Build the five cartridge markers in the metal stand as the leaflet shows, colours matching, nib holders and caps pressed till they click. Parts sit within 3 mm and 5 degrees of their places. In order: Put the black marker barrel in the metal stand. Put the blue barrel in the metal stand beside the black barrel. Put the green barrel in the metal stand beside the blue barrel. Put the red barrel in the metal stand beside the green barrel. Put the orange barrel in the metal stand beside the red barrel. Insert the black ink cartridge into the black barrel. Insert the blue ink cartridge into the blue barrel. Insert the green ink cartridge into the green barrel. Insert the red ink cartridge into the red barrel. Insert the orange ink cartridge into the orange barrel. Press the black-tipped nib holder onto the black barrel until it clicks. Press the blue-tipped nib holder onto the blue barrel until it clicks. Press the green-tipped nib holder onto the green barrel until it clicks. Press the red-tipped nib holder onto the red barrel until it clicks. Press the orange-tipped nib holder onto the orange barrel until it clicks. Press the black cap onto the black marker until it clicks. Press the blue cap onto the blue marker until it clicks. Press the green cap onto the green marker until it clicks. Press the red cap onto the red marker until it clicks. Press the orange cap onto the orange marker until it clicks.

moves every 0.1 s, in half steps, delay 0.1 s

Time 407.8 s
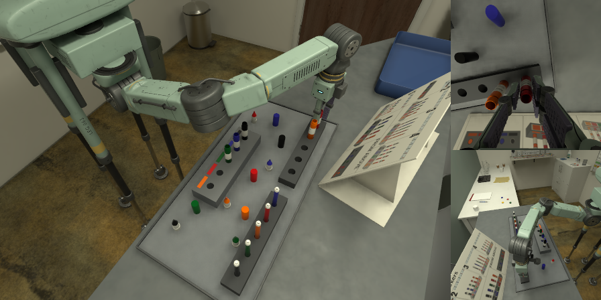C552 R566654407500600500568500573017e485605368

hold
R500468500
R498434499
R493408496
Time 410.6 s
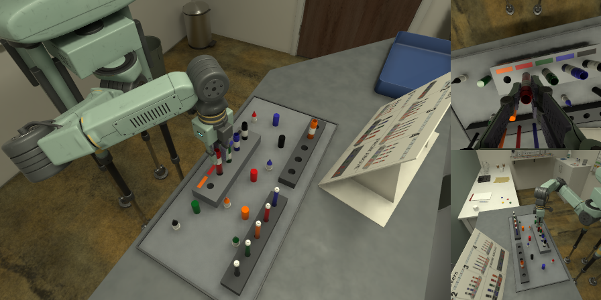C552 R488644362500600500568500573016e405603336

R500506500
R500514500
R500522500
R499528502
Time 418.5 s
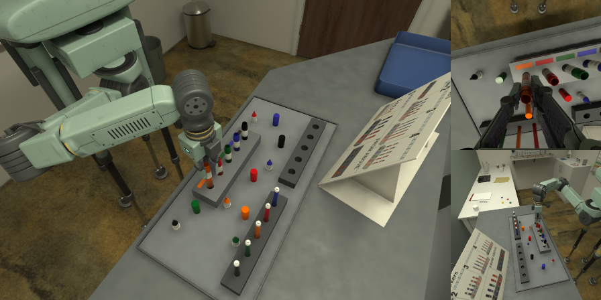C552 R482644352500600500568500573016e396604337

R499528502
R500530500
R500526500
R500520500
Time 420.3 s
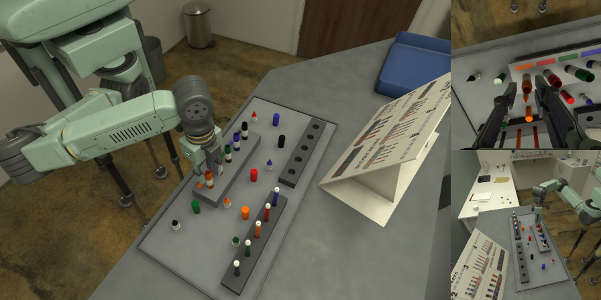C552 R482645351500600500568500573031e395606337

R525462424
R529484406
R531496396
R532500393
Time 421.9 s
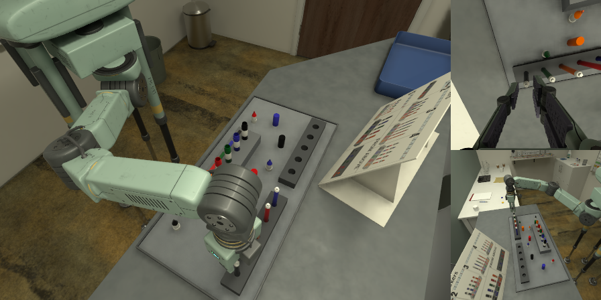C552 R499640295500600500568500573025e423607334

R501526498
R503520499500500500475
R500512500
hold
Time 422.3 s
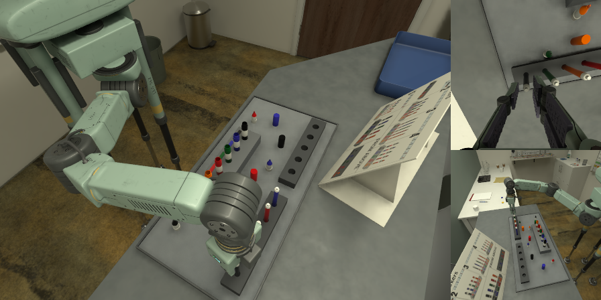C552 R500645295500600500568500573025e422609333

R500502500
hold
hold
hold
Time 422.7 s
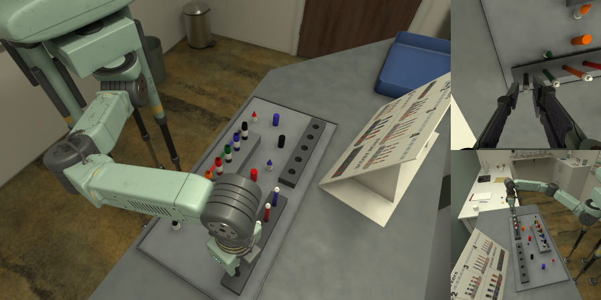C552 R499645295500600500568500573021e422609333

hold
hold
R500468500
R499434502
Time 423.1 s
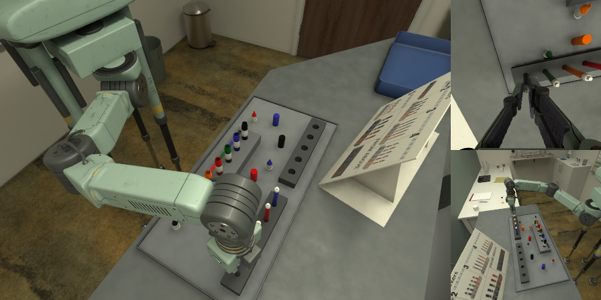C552 R499645295500600500568500573009e422609333

R499410508
R502402520
R506416546
R507436574
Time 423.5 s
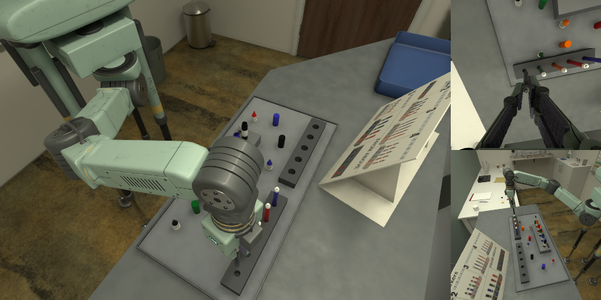C552 R500626298501600500569500573009e425601336

R508464596
R509486604
R510496609e479486506
R509496611
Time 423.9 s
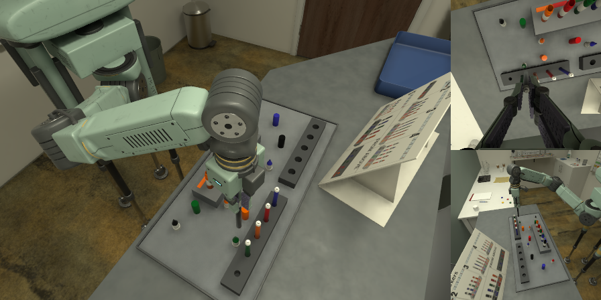C552 R501619318500600499568501573009e422596338

R508496608
R509496611
R511496611
R511496611
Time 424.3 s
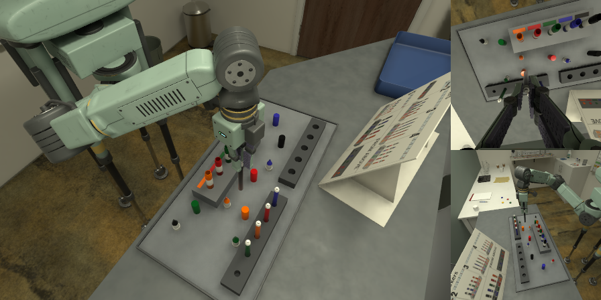C552 R503618341500600499568501573009e420592340

R511496611
R509496613e518474515
R511496613e523470518
R509496611e539490511
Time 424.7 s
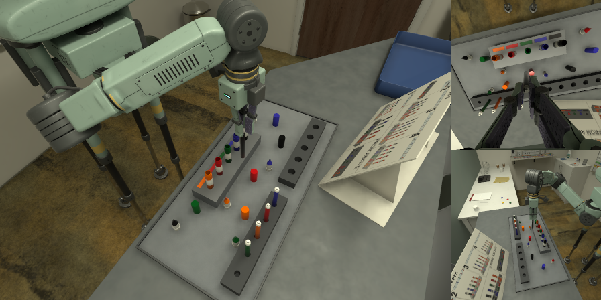C552 R505617365500600499568501573009e423588342

R511496613e553502505
R511498607
R507504591e545494511
R504512569e546514503
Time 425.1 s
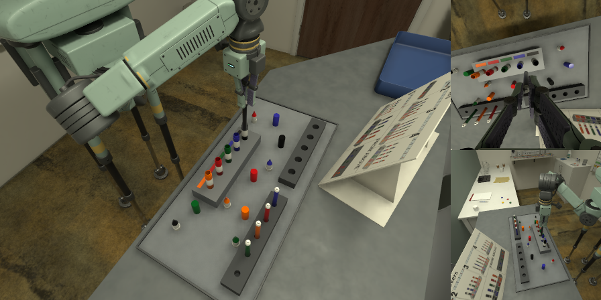C552 R507616388500600499568501573009e432585345

R505510535e531520496
R503504511e514512496
hold
hold
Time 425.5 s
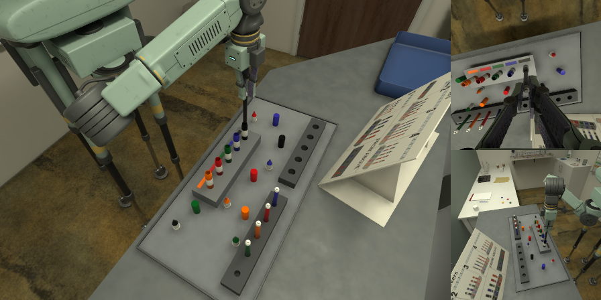C552 R508618395500600500568500573009e439587345

R500504500
R500510500
R500518500
R500530500
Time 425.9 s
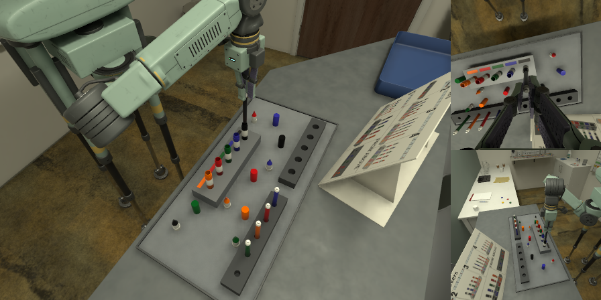C552 R508619395500600500568500573009e439588345

R500548500
R500562500
R498572499
R500572500
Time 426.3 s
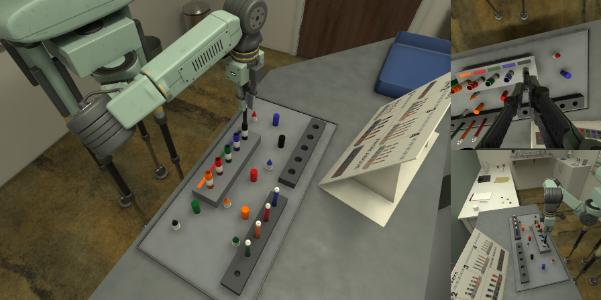C552 R508630395500600500568500573009e439592343

R500560500
R500542500
R500526500
R500512500500500500516
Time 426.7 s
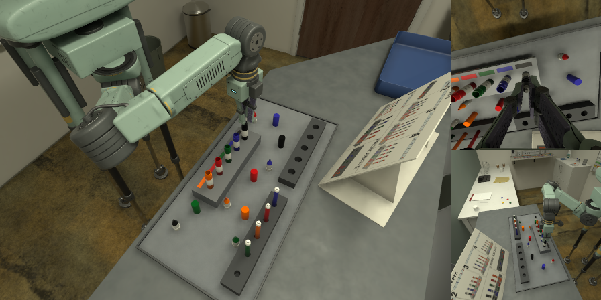C552 R508642395500600500568500573009e439598339

R500504500
R499502502
R500502500e495494503
hold
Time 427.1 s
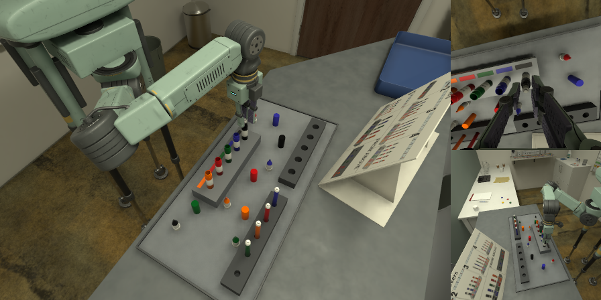C552 R508643395500600500568500573023e439599339

hold
hold
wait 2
R503476492
R505452479
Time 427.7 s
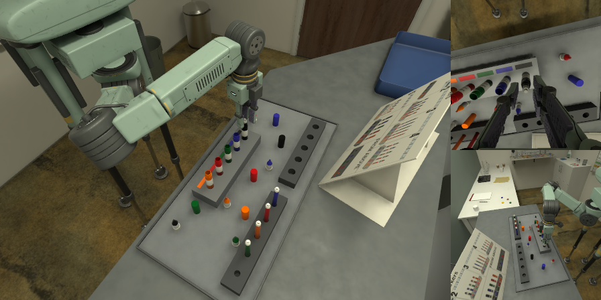C552 R508643395500600500568500573025e438598340

R514450452
R522464427
R527482412
R527496406
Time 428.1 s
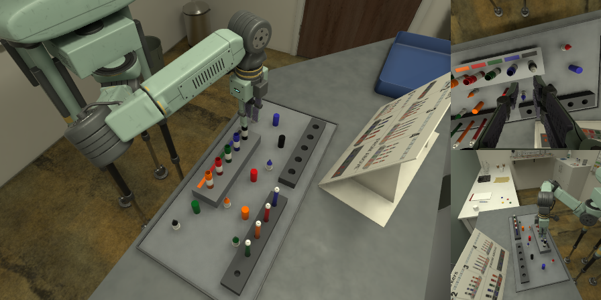C552 R511633383500600500568500573025e436597339

R528506404
R528512404
R528514404
R528514404
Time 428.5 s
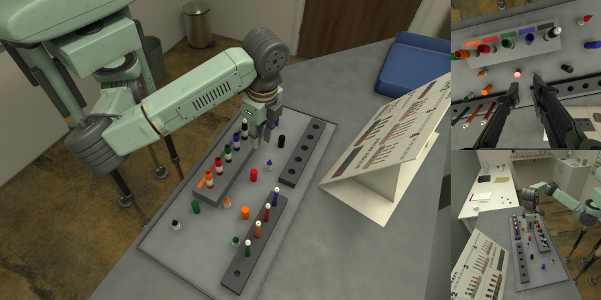C552 R517634365500600501568499573025e435601338

R529514406
R528518410
R524522424
R517522444
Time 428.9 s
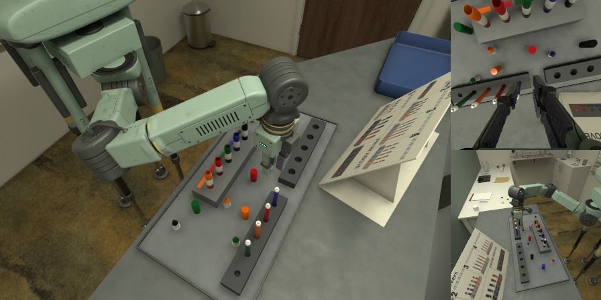C552 R523637345500600501568500573025e438605337

R510514472
hold
hold
hold
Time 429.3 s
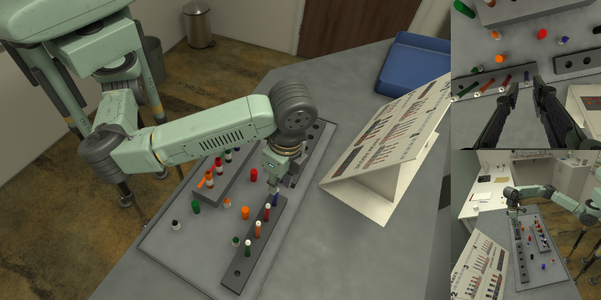C552 R525640338500600501568500573025e439606337

R500512500
R502524501
R502524501
R500518500500500500475
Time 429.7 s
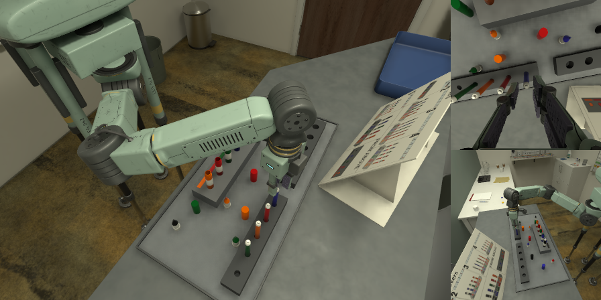C552 R525642338500600500568500573025e439608336

R500512500
R500508500
hold
hold
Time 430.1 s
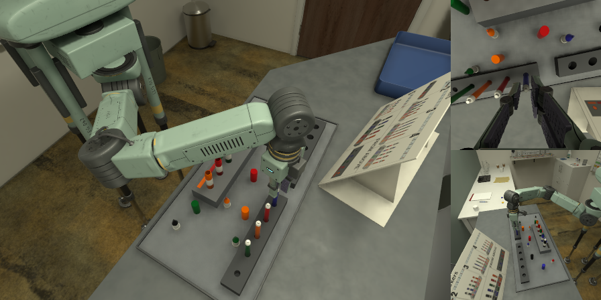C552 R525645338500600500568500573014e438609336

hold
hold
hold
R500468500
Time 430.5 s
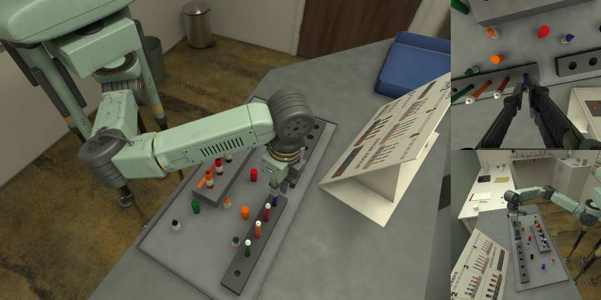C552 R525645338500600500568500573009e438609336

R499434502
R497408508
R493402515
R481410538
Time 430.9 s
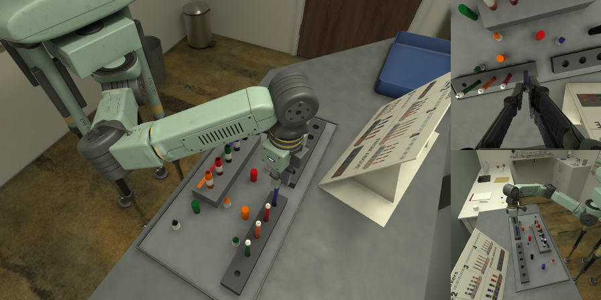C552 R525633338500600500568500573009e440603338

R466428563
R455450584e470464509
R452470592e466472506
R451482597
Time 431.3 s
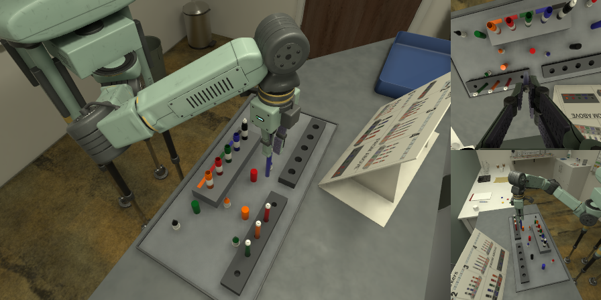C552 R518618350501600499568500573009e437594341

R451490597
R449496601
R451500595
R459512577
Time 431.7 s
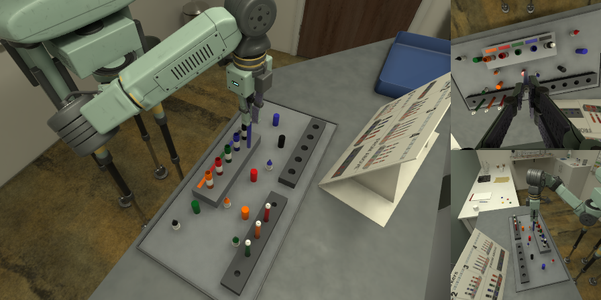C552 R508615371501600499568500573009e431590342

R470522558
R485518531
hold
R499502502
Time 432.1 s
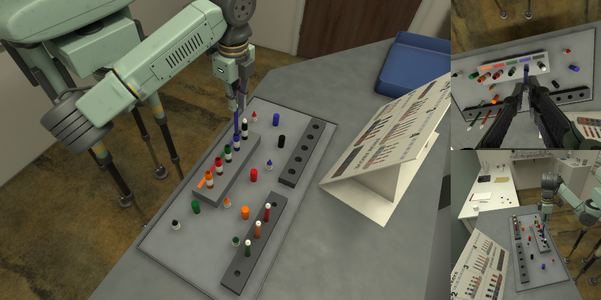C552 R501618384500600499568500573009e428589342

hold
hold
R500502500
R500508500
R500518500e494502498
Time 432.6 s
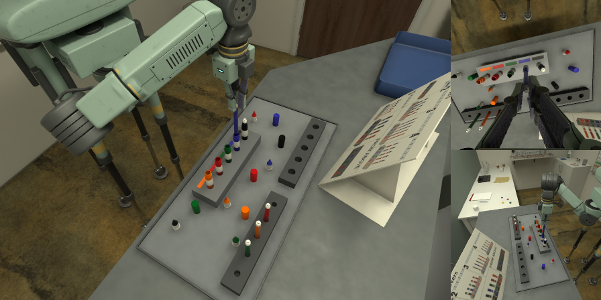C552 R501618384500600500568500573009e429590342

R500530500
R500546500
R500564500
R500572500
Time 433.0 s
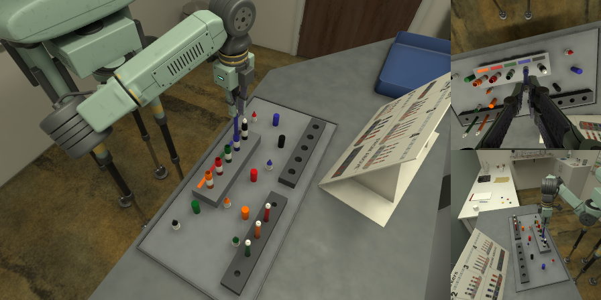C552 R501624384500600500568500573009e428592341

R499572502
R500560500
R500542500
R500524500
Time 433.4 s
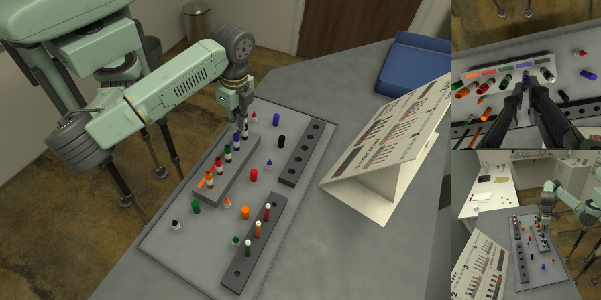C552 R501639384500600500568500573009e427599337

R500512500500500500516
R500506500
hold
hold
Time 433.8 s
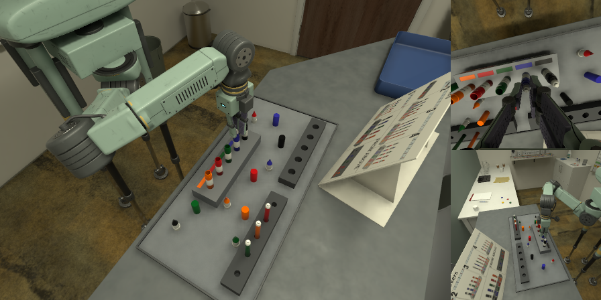C552 R501643384500600500568500573016e427600337

R500500500
hold
hold
R501472490e492482506
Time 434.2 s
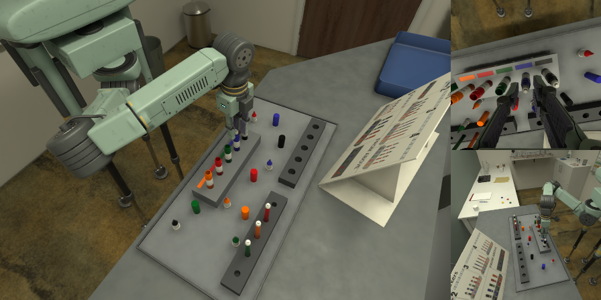C552 R501643384500600500568500573025e427601337

R502446475e489474509
R503450442e480490502
R505474411e475510494
R506494394e474524489
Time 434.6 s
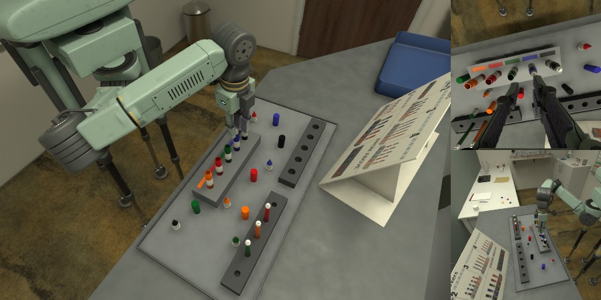C552 R502635375500600500568500573025e425598337

R505502392
R505506390e479516493
R505508390e476490502
R505508390e482488504
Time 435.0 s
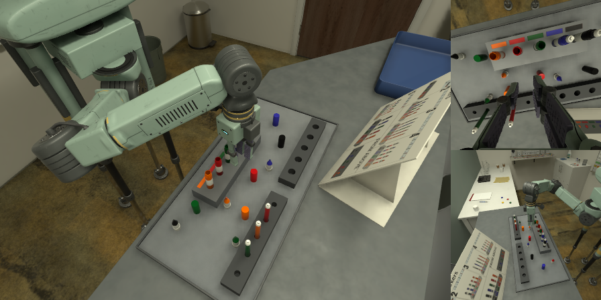C552 R503635352500600501568499573025e420602335

R506506388
R508506389
R508508389
R505508392
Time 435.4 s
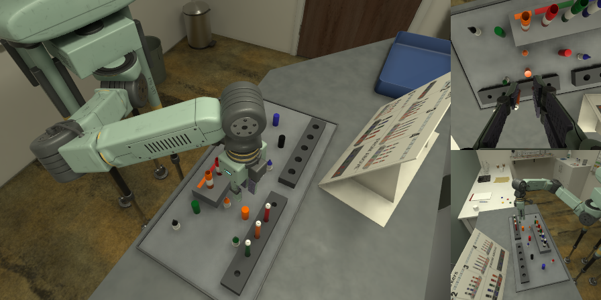C552 R504636329500600501568499573025e419602335

R506510394
R506516413
R505522434
R503516465
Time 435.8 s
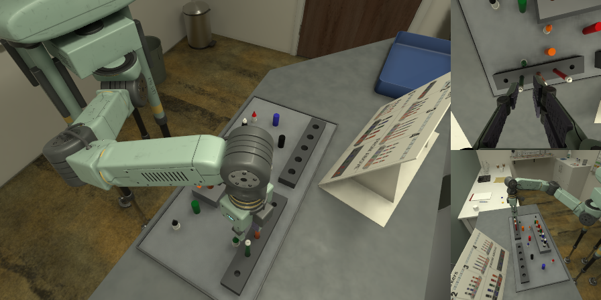C552 R505638309500600501569499573025e423605335

R503506486
hold
hold
R502512501
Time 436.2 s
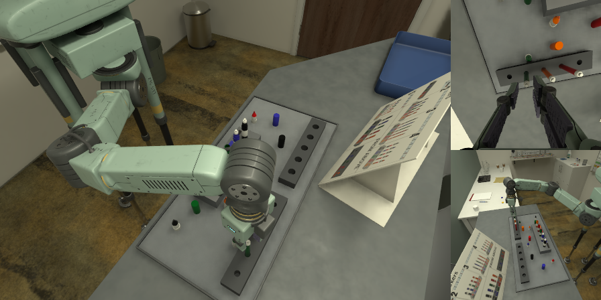C552 R506640306500600500568500573025e425606334

R502524501
R500526500
R500520500500500500475
R500512500
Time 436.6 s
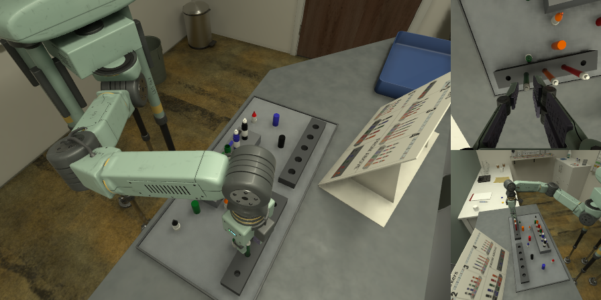C552 R506644306500600500568500573025e424608334

hold
hold
hold
hold
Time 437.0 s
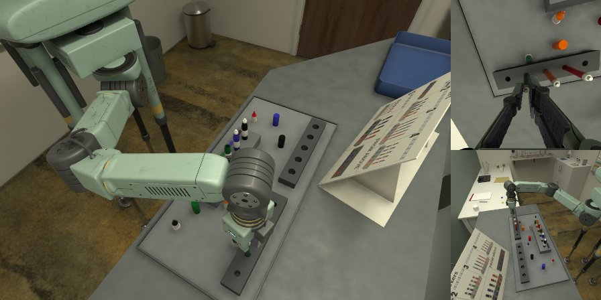C552 R506645306500600500568500573010e424608334

hold
hold
R500468500
R501434503
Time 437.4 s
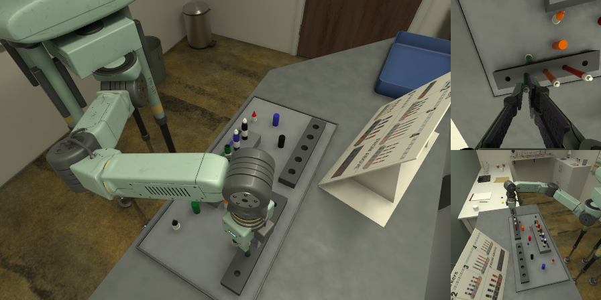C552 R506645306500600500568500573009e424608334

R500406513
R495404528
R489424558
R486448586
